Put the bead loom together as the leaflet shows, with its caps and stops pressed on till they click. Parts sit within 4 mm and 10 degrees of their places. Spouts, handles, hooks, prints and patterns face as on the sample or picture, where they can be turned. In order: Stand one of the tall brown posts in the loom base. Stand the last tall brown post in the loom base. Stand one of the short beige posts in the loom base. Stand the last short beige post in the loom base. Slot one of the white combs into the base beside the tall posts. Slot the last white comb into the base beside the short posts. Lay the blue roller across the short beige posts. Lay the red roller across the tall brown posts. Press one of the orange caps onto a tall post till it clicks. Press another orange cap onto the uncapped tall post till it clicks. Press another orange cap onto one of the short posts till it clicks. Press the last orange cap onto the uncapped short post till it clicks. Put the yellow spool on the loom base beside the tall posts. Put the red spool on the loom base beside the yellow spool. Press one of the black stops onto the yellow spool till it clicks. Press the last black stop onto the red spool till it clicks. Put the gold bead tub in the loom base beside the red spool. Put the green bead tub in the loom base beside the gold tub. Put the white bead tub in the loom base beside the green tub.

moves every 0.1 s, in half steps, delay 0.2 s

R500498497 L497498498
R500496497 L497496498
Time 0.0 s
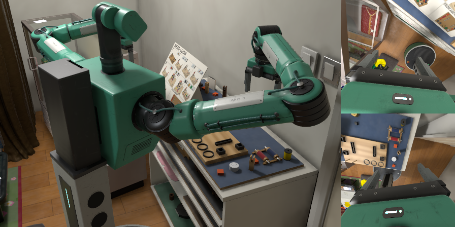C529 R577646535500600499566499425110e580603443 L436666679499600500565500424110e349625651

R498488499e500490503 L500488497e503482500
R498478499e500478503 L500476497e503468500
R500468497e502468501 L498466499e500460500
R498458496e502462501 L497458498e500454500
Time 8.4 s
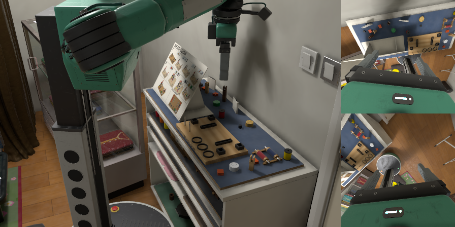C529 R532592467499600499486499401110e464550405 L550619665499600492504492400110e472577717

L501526474490478503500e510542499
Re500500500 L501528470489478505500e514542497
L502526464489478505500e520540496
L504524456489478505500e525540494
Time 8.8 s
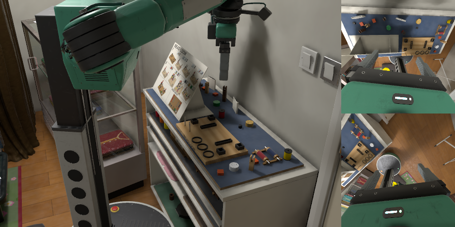C529 R532592467499600499486499401110e464550405 L550625660498599485521486403110e473583717

L505524450491480505500e529538493
L507522446491480505500e537534488
L508520442493480507500e539530488
L508516439493480507500e542524486
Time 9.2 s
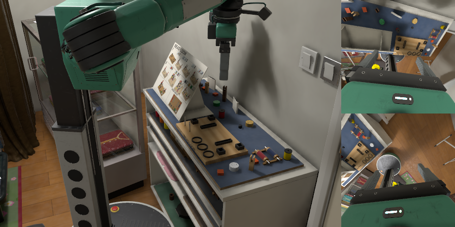C529 R532592467499600499486499401110e464550405 L552631650497597478537480409110e477590716

L506512436495480508500e546522482
L504512436497482508500e550512481
L504510436497484508500e550504481
L506504436499484506500e553502477
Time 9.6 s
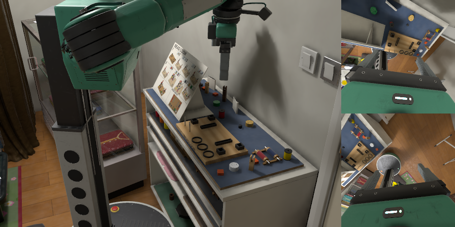C529 R532592467499600499486499401110e464550405 L554634636495596473551480417110e486595713

L504504438501484506500e550496479
L502502442503484506500e553488475
L499500448505484507500e551484475
L499498452506484505500e544476478
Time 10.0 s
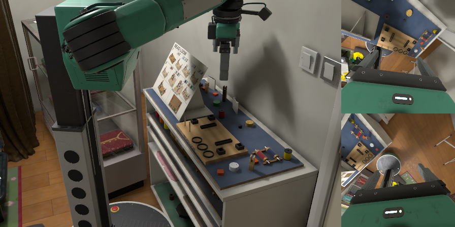C529 R532592467499600499486499401110e464550405 L556636623493596473562483424110e497595708

L498498456508484503500e545470476
L498498462510484503500e545468472
L497496468510486501500e539466476
L499496474510486501500e534464479
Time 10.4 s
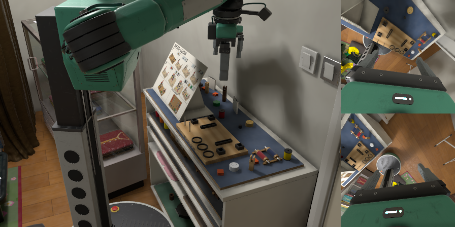C529 R532592467499600499486499401110e464550405 L556636613493597477571489430110e507590703

Re504500502 L500496482510484499500e530462477
L499496486510484499500e526458477
L499496490510486499500e522462480
L501494494510486497500e520460478
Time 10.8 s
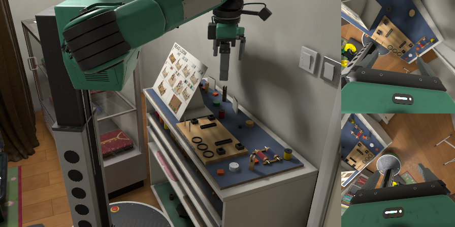C529 R532592467499600499486499401110e464550405 L556636607494599485579495439110e515582698

L500496496510486497500e516464483
L500496500510488497500e514468483
L500494502508490497500e512470483
L500494502506490497500e510474485
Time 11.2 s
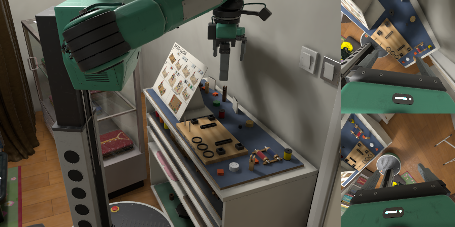C529 R532592467499600499486499401110e464550405 L557635606497600493586499449110e518573694

L500496502506492499500
L500496504504494498500e505480490
L500496504502494498500
L498496502502496498500
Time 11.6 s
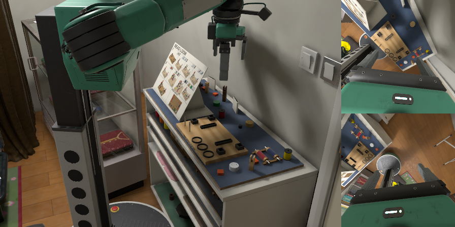C529 R532592467499600499486499401110e464550405 L557635606499600499589500455110e520568692

hold
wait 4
L496498502
hold
hold
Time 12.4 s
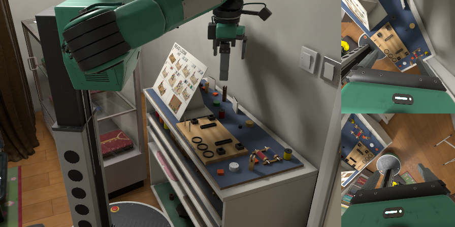C529 R532592467499600499486499401110e464550405 L557634607500600500590500457110e520565691

L498498502500500500460
L497498510502500500460
L498500520502500498460
L500520538504500498460
